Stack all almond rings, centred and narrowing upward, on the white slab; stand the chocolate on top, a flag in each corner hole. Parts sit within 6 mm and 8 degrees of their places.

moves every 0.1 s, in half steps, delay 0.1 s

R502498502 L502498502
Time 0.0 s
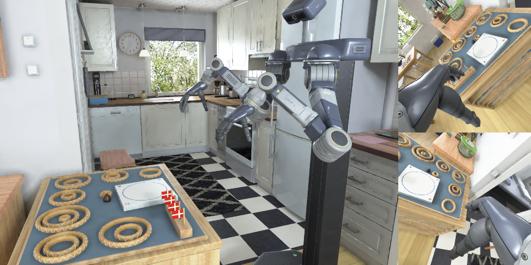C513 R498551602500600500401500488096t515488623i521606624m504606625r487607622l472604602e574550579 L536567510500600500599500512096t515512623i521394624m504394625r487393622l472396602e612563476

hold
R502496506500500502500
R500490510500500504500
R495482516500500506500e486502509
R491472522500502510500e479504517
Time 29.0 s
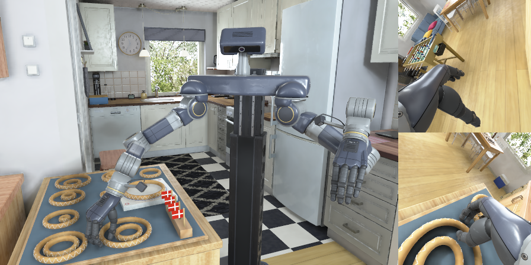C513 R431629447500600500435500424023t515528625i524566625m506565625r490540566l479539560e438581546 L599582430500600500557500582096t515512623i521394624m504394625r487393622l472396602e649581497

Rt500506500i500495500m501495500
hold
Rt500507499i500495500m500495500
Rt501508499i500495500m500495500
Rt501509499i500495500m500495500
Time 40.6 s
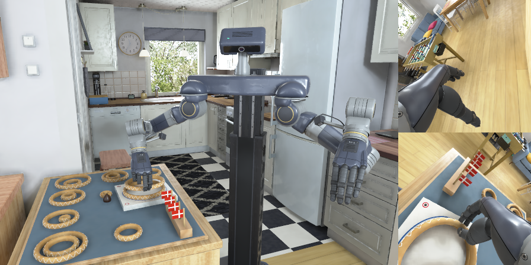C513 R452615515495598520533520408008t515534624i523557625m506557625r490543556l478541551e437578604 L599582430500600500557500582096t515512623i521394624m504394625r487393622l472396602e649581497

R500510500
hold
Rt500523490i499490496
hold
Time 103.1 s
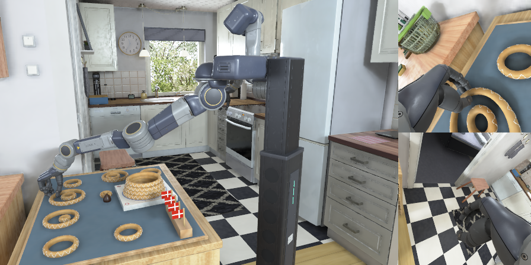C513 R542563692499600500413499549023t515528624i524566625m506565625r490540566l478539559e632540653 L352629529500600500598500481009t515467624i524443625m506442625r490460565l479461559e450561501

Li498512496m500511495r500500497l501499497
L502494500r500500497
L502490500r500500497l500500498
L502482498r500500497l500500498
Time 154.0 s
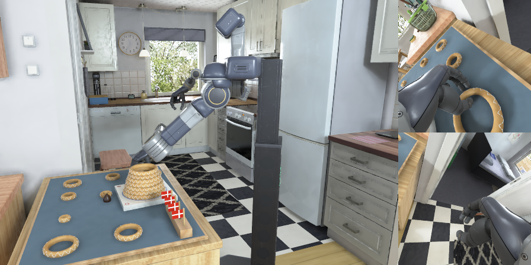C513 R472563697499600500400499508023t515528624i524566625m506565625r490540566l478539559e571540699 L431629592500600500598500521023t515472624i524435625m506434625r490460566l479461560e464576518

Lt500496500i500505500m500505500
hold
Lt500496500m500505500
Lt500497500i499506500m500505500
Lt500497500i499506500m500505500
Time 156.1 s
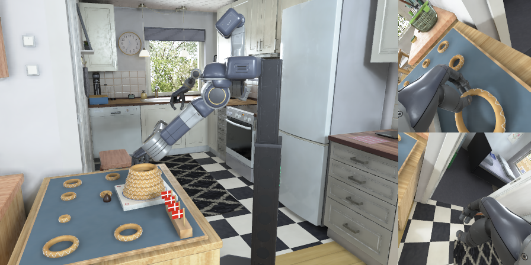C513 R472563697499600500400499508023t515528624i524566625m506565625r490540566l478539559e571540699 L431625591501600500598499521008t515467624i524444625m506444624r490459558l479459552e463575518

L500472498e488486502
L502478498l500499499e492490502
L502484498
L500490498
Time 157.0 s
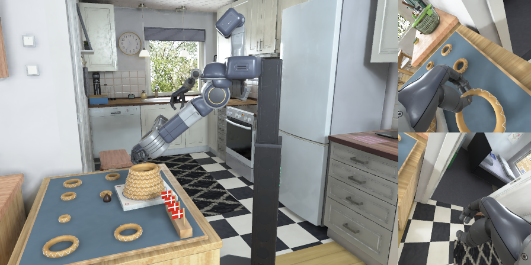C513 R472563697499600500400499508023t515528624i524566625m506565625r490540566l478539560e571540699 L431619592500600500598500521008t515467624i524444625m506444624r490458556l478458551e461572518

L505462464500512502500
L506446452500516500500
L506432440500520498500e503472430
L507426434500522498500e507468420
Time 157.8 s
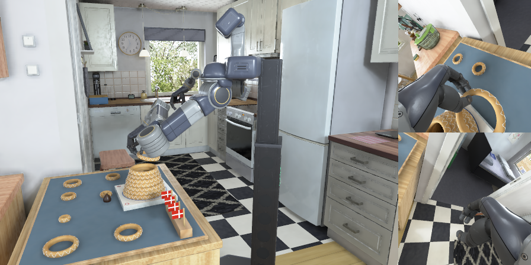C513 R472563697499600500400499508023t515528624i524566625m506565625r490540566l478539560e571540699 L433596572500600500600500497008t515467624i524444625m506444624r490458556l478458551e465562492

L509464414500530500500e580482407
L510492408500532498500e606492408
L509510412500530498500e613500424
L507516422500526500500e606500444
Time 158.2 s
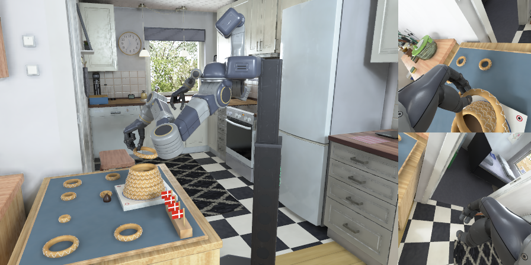C513 R472563697499600500400499508023t515528624i524566625m506565625r490540566l478539559e571540699 L434586552500600500596500472008t515467624i524444625m506444624r490458556l478458551e482558471

L506516446500520500500e577500465
L503510468500512500500e545498482
L503504484
hold
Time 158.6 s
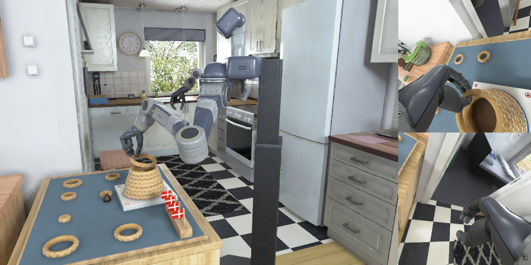C513 R472563697499600500400499508023t515528624i524566625m506565625r490540566l478539559e570540699 L435589539500600501590500457008t515467624i524444625m506444624r490458556l478458551e500558463

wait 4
L502500500
hold
L502500500
hold
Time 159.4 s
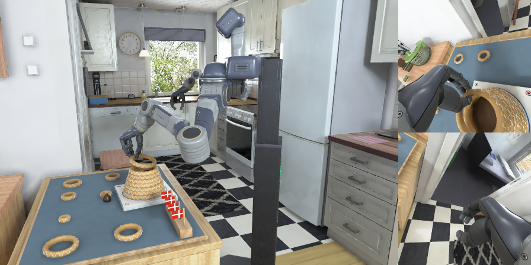C513 R472563697499600500400499508023t515528624i524566625m506565625r490540566l478539560e570540699 L435590539500600500590500457008t515467624i524444625m506444624r490458556l478458551e500558463

hold
L500506500498500494500
L500512500494500488500
L498518500491500484500
L496520500491500482500
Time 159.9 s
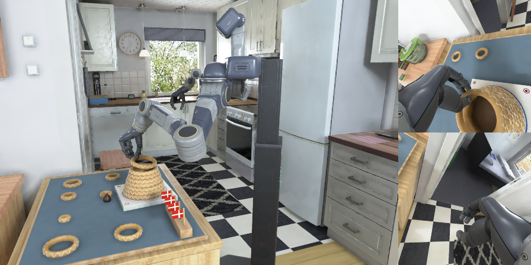C513 R472563697499600500400499508023t515528624i524566625m506565625r490540566l478539559e570540699 L435592539506600497590493457008t515467624i524444625m506444624r490458556l478458551e497557463

L496518500493500482500
L498514500495500486500
L500506500496500492500t502487496i499505499r499499500
hold
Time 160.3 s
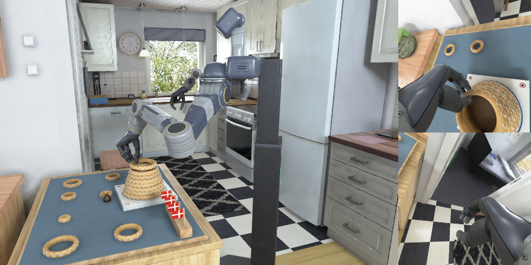C513 R472563697499600500400499508023t515528624i524566625m506565625r490540566l478539560e570540699 L435596539519598492588480458008t515467624i524444625m506444624r490458556l478458551e490555465

hold
hold
L502504496
L502508496
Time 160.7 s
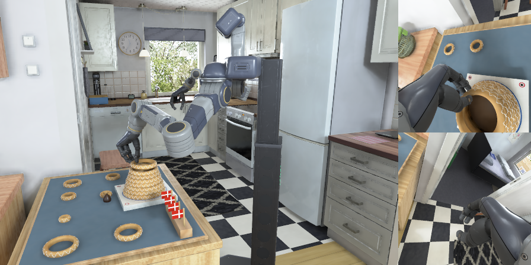C513 R472563697499600500400499508023t515528624i524566625m506565625r490540566l478539559e571540699 L435596539519598492588479458008t516466624i524443626m506444624r490457556l478458551e489554466

L502510496
L502508498t500490497i499504498m500505498
L502504500t500497499i500501499m500502499
Lt500501500i500499500m500499500
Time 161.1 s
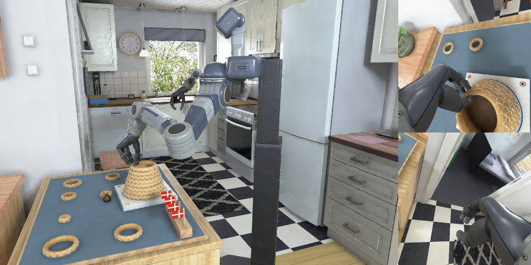C513 R472563697499600500400499508023t515528624i524566625m506565625r490540566l478539560e570540699 L435598538519598492588479458008t516467624i524443626m506444625r490457556l478458551e490556466

Lt500502500i500498500m500498500
Lt500503500i500497500m500496500
Lt500504500i500496500m500496500
Lt500504500i500492500m500494500r500501502l501502502
Lt499502500i500494500m500495501r500502506l500501503
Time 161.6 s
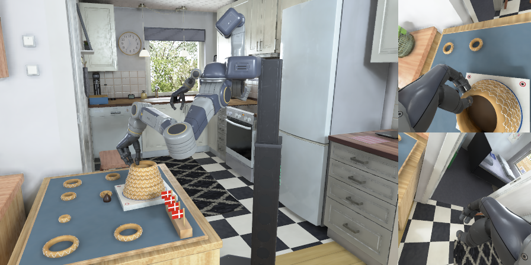C513 R472563697499600500400499508023t515528624i524566625m506565625r490540566l478539560e570540699 L435598538519598492588479458015t516470624i524440626m506440625r490457556l478458551e490556466

Lr500501504l501502506
Lr500501503l500501504
Lm500499500r500500502
Ll500500502
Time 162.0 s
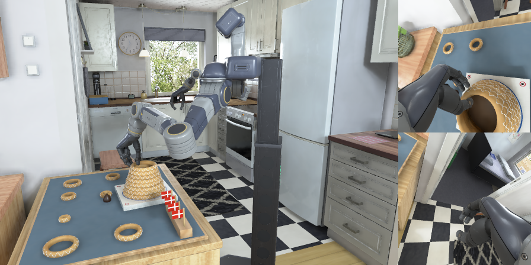C513 R472563697499600500400499508023t515528624i524566625m506565625r490540566l478539560e570540699 L435598538519598492588479458023t515472624i524434626m506435625r490459561l478460556e490556466

Lr500500502
Lr500500502l501500502
Lr500500502
L502498498r500500502
L502488498l500500501
L500476494500500502500
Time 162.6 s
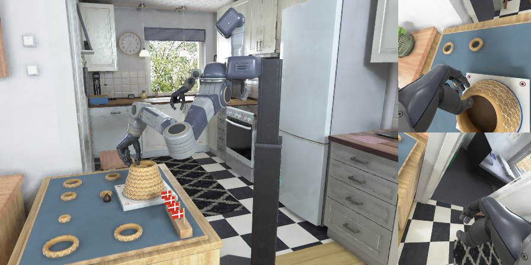C513 R472563697499600500400499508023t515528624i524566625m506565625r490540566l478539560e570540699 L435598538519598492588479458023t515472624i524434626m506435625r490459565l479461559e490556466

L495464478502500506500e511480486
L488460453504498510500t500504500i500496500m500496500e535482477
L481470429506494512500t500512500i500488500m500487500e559494474
L473488411506492512500t500520500i500481500m500480500r500501501e571506479
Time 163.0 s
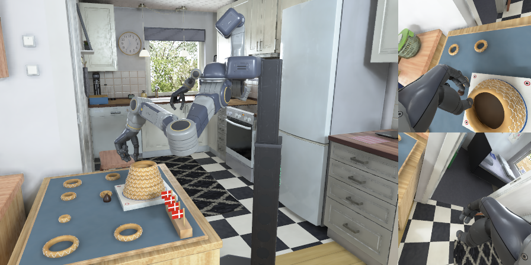C513 R472563697499600500400499508023t515528624i524566625m506565625r490540566l478539560e570540699 L433591533515599493589484458025t515473624i524433626m507434625r490459565l478461560e493552463

L470508403505492514500t500525500i500476500m500475500e572516489
L470524405503494514500t500526499i500474499m500474499
L470532409504494512500t500521498m500480500
L470532409506492512500
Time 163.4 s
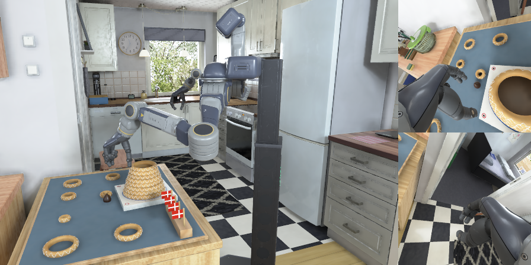C513 R472563697499600500400499508023t515528624i524566625m506565625r490540566l478539560e570540699 L426592513505600498593494463080t515500625i524405626m507405626r490460566l478461560e509556459

L472534409504492508500i500496499e530514505
L472534409500494502500t500501500e510502500
L470534409498494500500e496502502
L467536411500492502500e490506504
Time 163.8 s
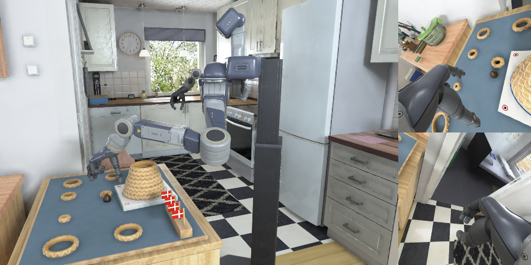C513 R472563697499600500400499508023t515528624i524566625m506565625r490540566l478539560e570540699 L420599496500600500594500467096t515512623i524395624m507394626r490460566l478461560e516559460

L469536413500492502500e486506503
L471536413500494500500e478504503
L469536411500494500500e472502505
L469538411498492502500e466502505
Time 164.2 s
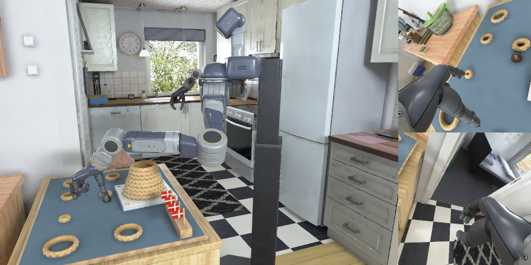C513 R472563697499600500400499508023t515528624i524566625m506565625r490540566l478539560e570540699 L411608473500600501596500473096t515512623i524394624m507394626r490460566l478461560e513560461

L469538413498492502500e460502506
L471538413498492500500e452500510
L473536419498494500500e447496512
L477532429500494502500e445494514
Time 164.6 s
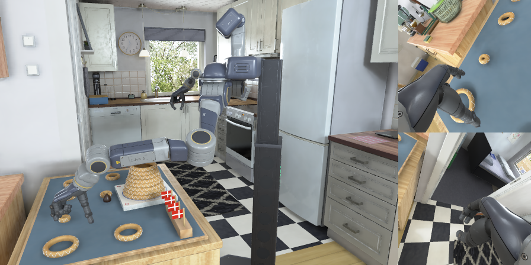C513 R472563697499600500400499508023t515528624i524566625m506565625r490540566l478539560e570540699 L404617454500600500598500478096t515512623i524394624m507394626r490460566l478461560e504560463

L484522449
L493512470498498500500
L499504486498498500500
hold
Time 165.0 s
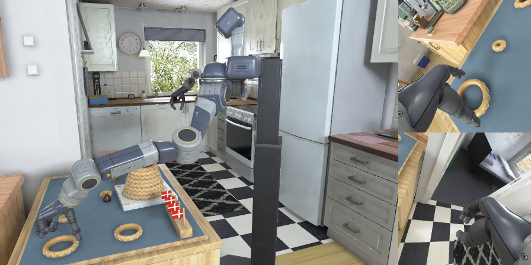C513 R472563697499600500400499508023t515528624i524566625m506565625r490540566l478539560e571540699 L400622443500600501598500481096t515512623i524394624m507394626r490460566l478461560e494559466

hold
hold
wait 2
L502498502
hold
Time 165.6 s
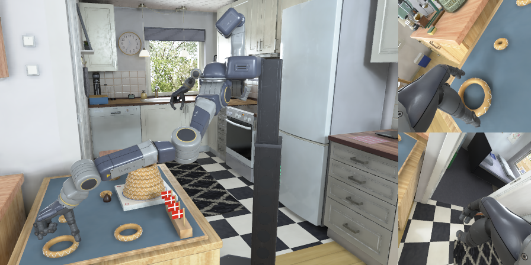C513 R472563697499600500400499508023t515528624i524566625m506565625r490540566l478539560e571540699 L399623442500600500598500481096t515512623i524394624m507394626r490460566l478461560e494559466

L502498502
hold
hold
L502508500
L502518500
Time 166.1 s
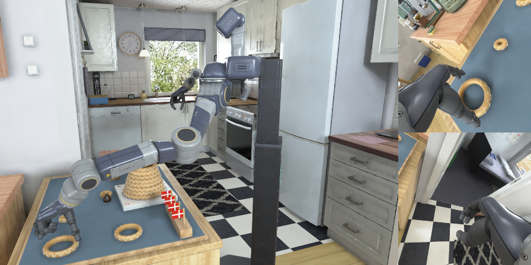C513 R472563697499600500400499508023t515528624i524566625m506565625r490540566l478539560e571540699 L399623442500600500598500481096t515512623i524394624m507394626r490460566l478461560e494559466

L502520502
L502518500
L502516500
L502516500
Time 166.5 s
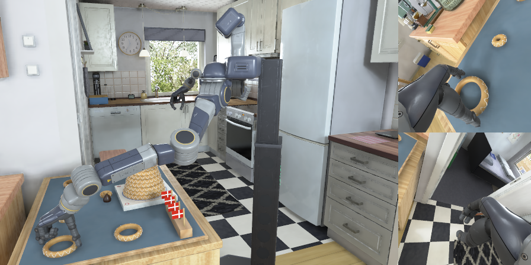C513 R472563697499600500400499508023t515528624i524566625m506565625r490540566l478539560e570540699 L399627442500600500598500481096t515512623i524394624m507394626r490460566l478461560e493561467

hold
hold
Lt500496501i500504501m500503499
Li500505501m500504499
Li500506501m500505500
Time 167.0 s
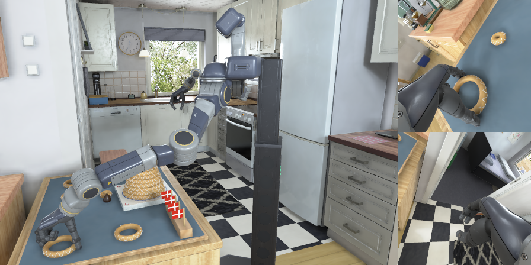C513 R472563697499600500400499508023t515528624i524566625m506565625r490540566l478539560e571540699 L399629442500600500598500481096t515510624i524397625m507396625r490460566l478461560e492562468

Lt500493500i500506500m500506500
Lt500497500i500501500m500506500
Lt500497501i500501500m500501500
Lt500492502i499504501m500502500r500500499l501500499
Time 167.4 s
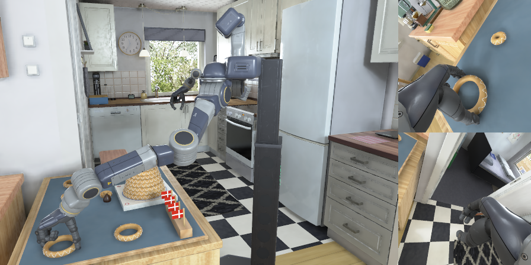C513 R472563697499600500400499508023t515528624i524566625m506565625r490540566l478539560e571540699 L399629442500600500598500481094t515509623i524400625m506400625r490460566l478461560e492562468

Lt500486503i499507502m500504501r500500497l501500497
Lt500483503i499508502m500507501
Lr500500497l501500497
Lt500485502m500508500r500500497l501500498
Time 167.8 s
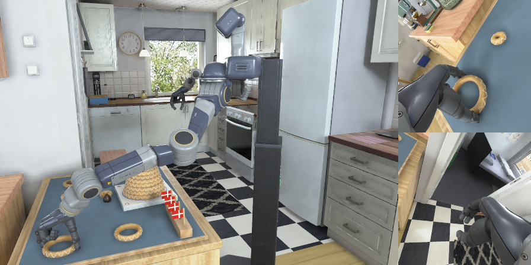C513 R472563697499600500400499508023t515528624i524566625m506565625r490540566l478539560e571540699 L399629442500600500598500481092t515507624i524400626m506400625r490460564l479461557e492562468

L502496500r500500497l500500498
L502490500r500500497l500500498
L502482500
L502476502r500499497l500499498
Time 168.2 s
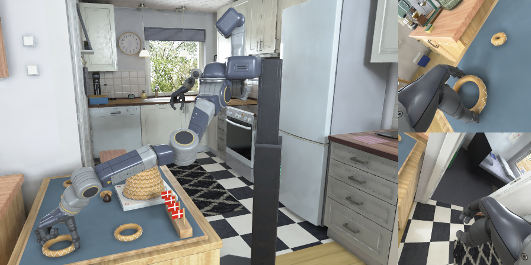C513 R472563697499600500400499508023t515528624i524566625m506565625r490540566l478539560e571540699 L399628442500600500598500481091t515507624i524400626m506400625r490460560l479460554e492561468

L502472502
L502472500
L502472500r500499498l500499498
L502474500
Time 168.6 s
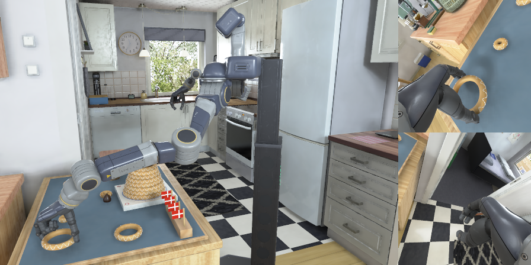C513 R472563697499600500400499508023t515528624i524566625m506565625r490540566l478539559e571540699 L399622442500600500598500481091t515507624i524401626m506400625r490460558l478459553e494560466

L502480500
L502486500r500498499
L502492500
hold
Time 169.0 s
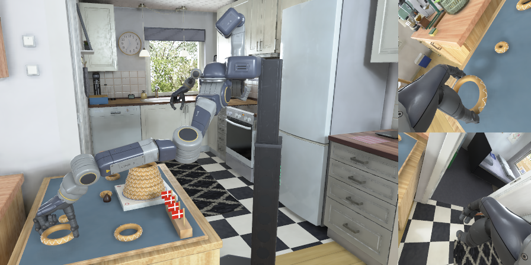C513 R472563697499600500400499508023t515528624i524566625m506565625r490540566l478539560e571540699 L399619442500600500598500481091t515507624i524401626m506400625r490458556l478459551e495559465

hold
L508492510500502498500e508494494
L515486525500508498500e518496491
L524474545500516500500e534502489
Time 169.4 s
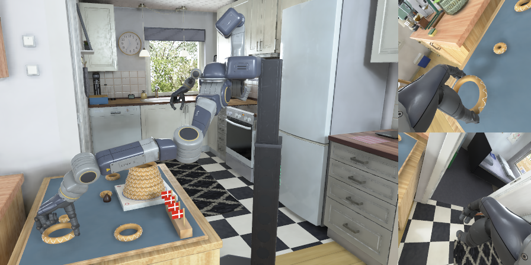C513 R472563697499600500400499508023t515528624i524566625m506565625r490540566l478539560e570540699 L400618443501600500598499480091t515507624i524401626m506400625r490457556l478459551e495558464

L533466565500520500500e547504488
L541460578500524500500e551502488
L545456586502528500500e546502492
L547456590502530500500e540500494
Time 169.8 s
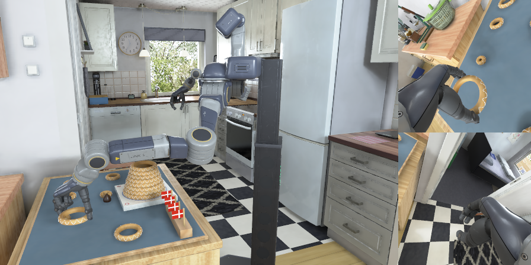C513 R472563697499600500400499508023t515528624i524566625m506565625r490540566l478539560e570540699 L408610458500600499593500464091t515507624i524401626m506400625r490457556l478459551e505559462

L547458590502530500500e534498493
L547458588502530498500e526496495
L545458588500530498500e520496497
L545458588500528500500e516494497
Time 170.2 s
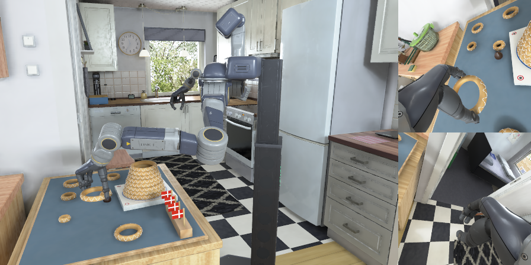C513 R472563697499600500400499508023t515528624i524566625m506565625r490540566l478539559e570540699 L418601478500600499583500444091t515507624i524401626m506400625r490457556l478459551e514558460

L547460590502528500500e512494496
L547460590502530498500e504492496
L547462588502530498500e496492496
L547464590502530500500e492494498
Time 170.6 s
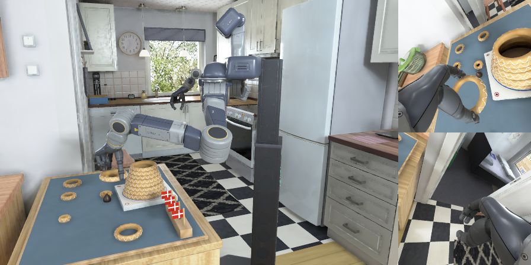C513 R472563697499600500400499508023t515528624i524566625m506565625r490540566l478539560e570540699 L427593495500600499570499429091t515507624i524401626m506400625r490457556l478459551e517557459

L546470592500530500500e488494498
L546486592500530500500e482498501
L548502592502530500500e482508505
L545514586502528500500e482514507
